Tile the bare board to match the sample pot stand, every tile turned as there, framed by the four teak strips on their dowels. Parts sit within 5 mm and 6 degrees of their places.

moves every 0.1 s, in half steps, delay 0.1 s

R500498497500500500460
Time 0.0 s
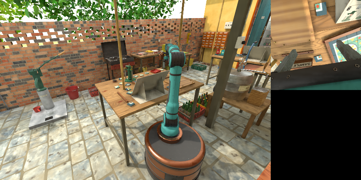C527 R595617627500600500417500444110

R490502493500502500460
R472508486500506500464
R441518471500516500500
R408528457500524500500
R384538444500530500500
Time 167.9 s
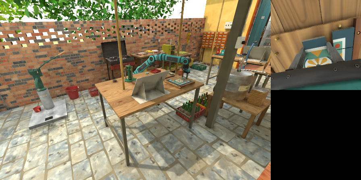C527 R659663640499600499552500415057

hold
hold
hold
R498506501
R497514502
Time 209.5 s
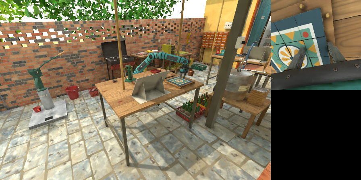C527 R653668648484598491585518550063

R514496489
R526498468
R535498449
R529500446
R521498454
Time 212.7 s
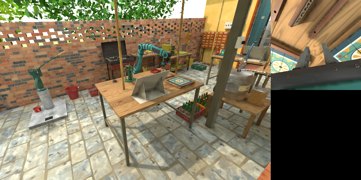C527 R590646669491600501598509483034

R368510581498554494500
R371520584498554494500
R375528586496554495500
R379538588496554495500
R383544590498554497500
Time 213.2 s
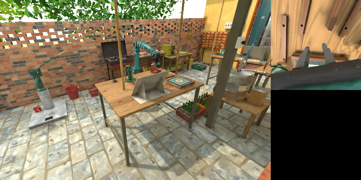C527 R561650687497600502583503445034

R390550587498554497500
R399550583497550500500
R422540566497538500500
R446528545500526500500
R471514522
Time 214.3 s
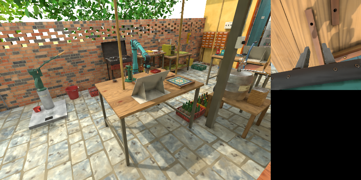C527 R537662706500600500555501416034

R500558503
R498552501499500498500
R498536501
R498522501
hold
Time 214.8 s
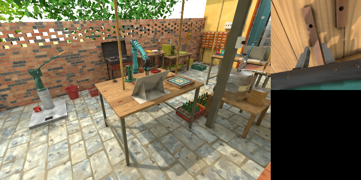C527 R537673706500600500555500416034

hold
hold
R498498501500500500476
hold
hold
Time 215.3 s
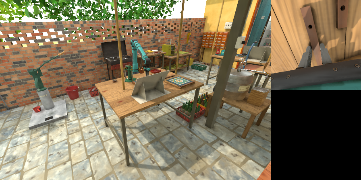C527 R537674706500600500555500416019

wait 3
R498478501
R500456497500498500500
R507430482500488500500
R519416461500476500500
R535414429500460500500
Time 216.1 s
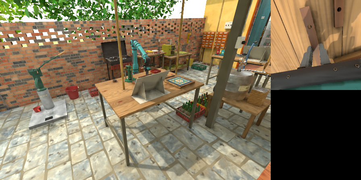C527 R538666705500600500558500418019

R547420403500448500500
R560438380500440500500
R570454373500436500500
R577468373500436500500
R583476373499438498500
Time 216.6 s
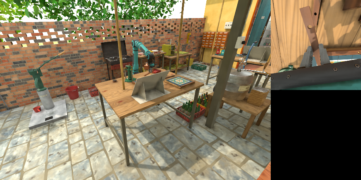C527 R551651682499600500586501449019

R590484376499440498500
R594490378499442498500
R598498380499442498500
R600504383499444498500
R604514388499444498500
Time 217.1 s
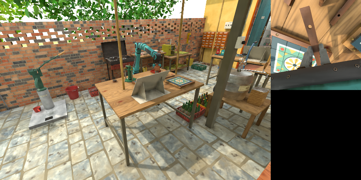C527 R571649655500600500600500492019

R605524389499446498500
R604534392499448498500
R604542395499450498500
R599546401499452498500
R590548410500456500500
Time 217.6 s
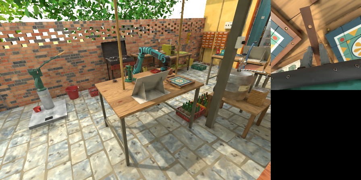C527 R595655631500600500595500532019

R570538430500466500500
R550528453499478498500
R525512476499488498500
hold
hold
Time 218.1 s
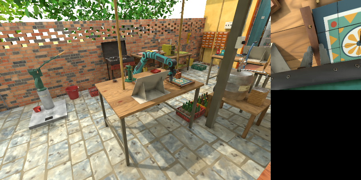C527 R607663619500600500586500551019

hold
R497506500
R499512498500502500500
R499518498
R500516500
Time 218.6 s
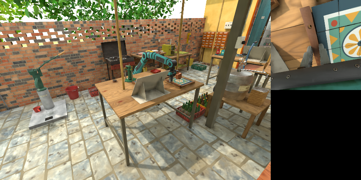C527 R607665619500600500586500551019

R500512503
R500506503
R501506502
hold
hold
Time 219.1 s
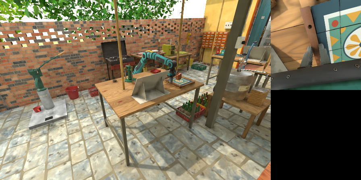C527 R608666619500600499586500551019

hold
R497496500
R497496500499500498500
R497498500
R497500500
R497502500
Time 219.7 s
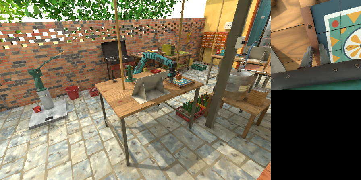C527 R608667619500600500586500551019

R497504500
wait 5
R500502500
R499502498
R496502498
hold
R494502499
R496502501
R497502502
hold
hold
R500502503
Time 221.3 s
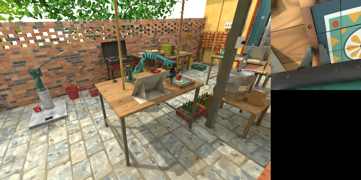C527 R608667619501600500586499551019

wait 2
R500502500
R502502499
hold
R500502497
hold
R499502496
R498502497
R496504498500504500500
R496504501
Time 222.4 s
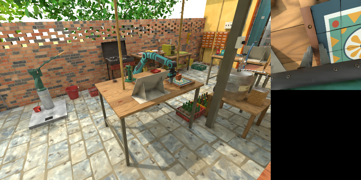C527 R608667619500600500586500551019

R495502504498506501500
R495502506
R495502506498504501500
R496502505500500500500
R498502504500496500500
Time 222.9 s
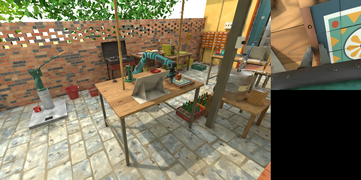C527 R608667619501600500586500550019

R498496501500500500500
hold
hold
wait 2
R497496502500502500515
hold
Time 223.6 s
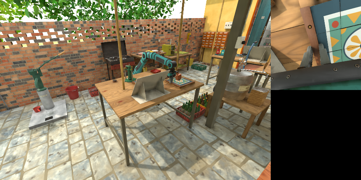C527 R608667619501600500586499551019

hold
R498498501
hold
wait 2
R500478500
R499460506
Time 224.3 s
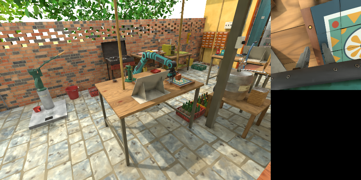C527 R607666619501600500587499550034

R499446528500510500500
R496446558500524500500
R493446595500540500500
R490446624498550501500
R485446644498558501500
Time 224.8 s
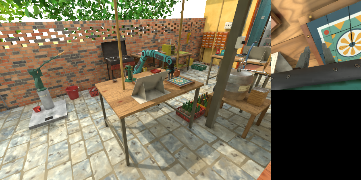C527 R606655633501600499595500532034

R478448654500562500500
R470456654500564500500
R469460656503566500500
R466468655501568502500
R463474655503572500500
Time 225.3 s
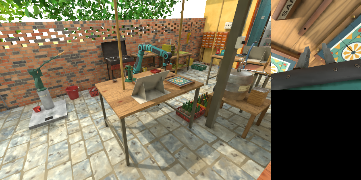C527 R600646666500600499599500483034

R460484657501574502500
R459496655502574499500
R462516653500574500500
R466536648503572500500
R475562634503566500500
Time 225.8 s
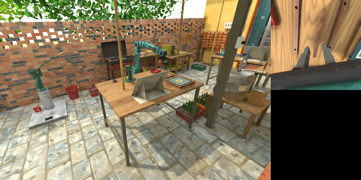C527 R592647700500600499574500433034

R482578613503556500500
R493576580501540502500
R497558550500524500500
R500532523
R497512510502504499500
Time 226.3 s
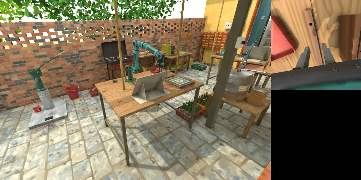C527 R590662717499600499551500414034

hold
hold
hold
R497522500
R496546501
R496560501
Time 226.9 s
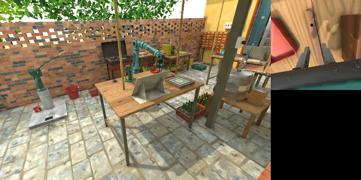C527 R590664717500600500551500414034

R497552500
R498536501
R498522501
hold
hold
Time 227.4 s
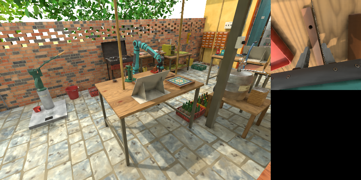C527 R590674718499600501551501414034

R497498500
R497498500499500498476
hold
hold
hold
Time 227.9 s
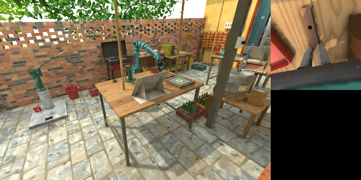C527 R590674717500600500551500414019

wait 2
R498476501
R502450499
R516414488500498500500
R532388473500492500500
R549376461501488502500
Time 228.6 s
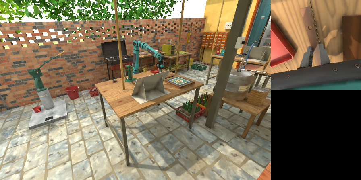C527 R592662716500600500552500415019

R560378453500482500500
R574402442502470499500
R587430430502456499500
R601464415502442499500
R611490405500432500500
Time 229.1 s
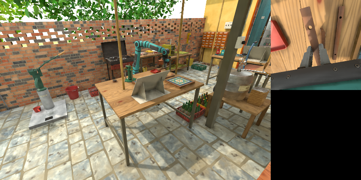C527 R609642703499600501572501431019

R615514397499424498500
R614528395499420498500
R611540395499418498500
R608548397499416498500
R608556397499414498500
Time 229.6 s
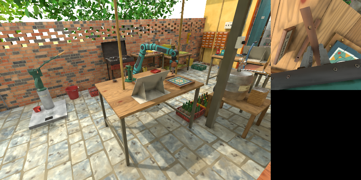C527 R634648680499600500599501484019

R606558398500414497500
R601558402500418497500
R593556411499424498500
R573546431499438498500
R551532452499456498500
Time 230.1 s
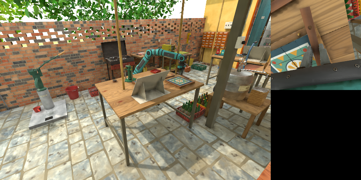C527 R656660660499600500591501542019

R526514475
R510504490499490498500
hold
hold
hold
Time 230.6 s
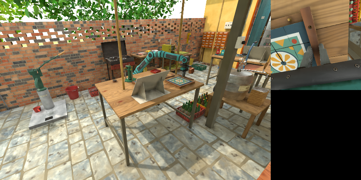C527 R660663657500600500586500551019

R499506498
R498514497502500499500
R496518498
R497516500
R497510500
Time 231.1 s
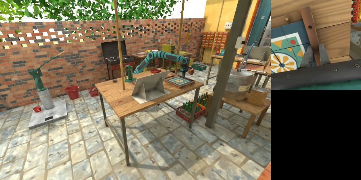C527 R660666657500600501586500551019

hold
hold
R497498500
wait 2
R497496500500500500515
hold
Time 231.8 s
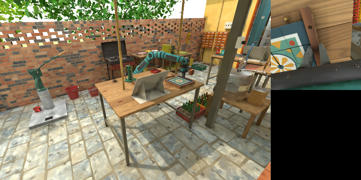C527 R660667657500600500586500551019

hold
hold
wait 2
R498474501
R496450501500502500500
R489424506500508500500
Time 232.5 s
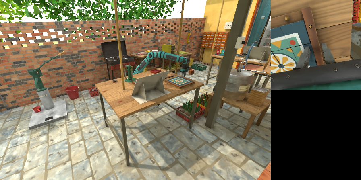C527 R660664656500600500586500551034

R480418513500520500500
R463432527500542500500
R445454541500564500500
R429480555500584500500
R418498561500596500500
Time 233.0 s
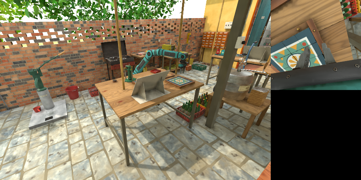C527 R653652661500600500597500525034

R415508566498602501500
R412512566498604501500
R410512567498604501500
R410514567500604500500
R413520565500598500500
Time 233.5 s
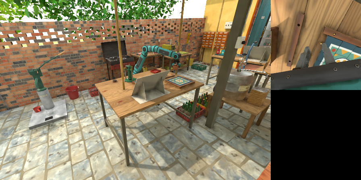C527 R635654675500600499587500450034

R421528561501586502500
R437534547501562502500
R457536532501536502500
R478524517
R490512507500504500500
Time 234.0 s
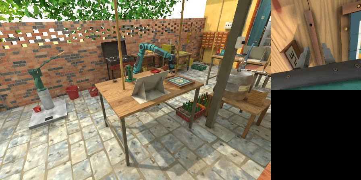C527 R620662686500600500550500413034

hold
R497496500500500500500
hold
R497500500
R498522501
R500544500
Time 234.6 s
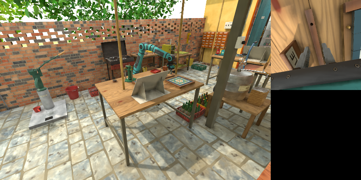C527 R620662686499600500550500413034

R500556500502500499500
R497550500
R497534500
R497520500
R498510501
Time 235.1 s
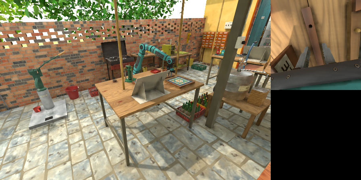C527 R620673686500600501550501413034

hold
hold
R497496500500500500476
hold
hold
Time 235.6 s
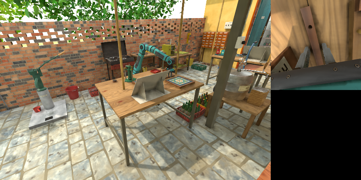C527 R620674686500600500550501413019

hold
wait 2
R498478501
R497456500
R500432493
R502422479
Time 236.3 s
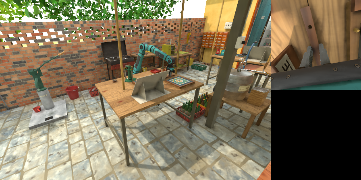C527 R620668686500600500550500413019

R510438450
R516460418500498500500
R521486394
R522496389500496500500
R519508411
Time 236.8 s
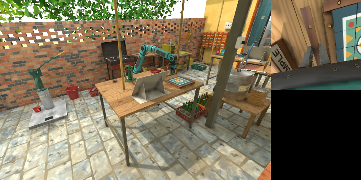C527 R624660669499600501551501414019

R510516440
R503514470
hold
hold
hold
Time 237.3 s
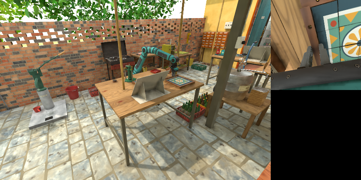C527 R626662661500600501552501414019

R499506498499502498500
R499514498
R499520498
R497516500
R499512498
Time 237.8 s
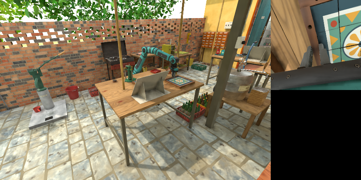C527 R626665661500600500551500414019

R499508498
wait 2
R499504498
R498500501
R497498502
hold
R496500501
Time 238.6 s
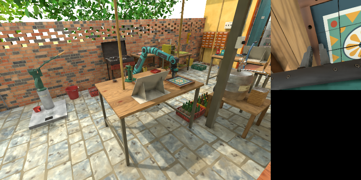C527 R626665661501600500551500414019

R497502500
hold
R497502502
R497502500
R496502498
R494502499
R495502504
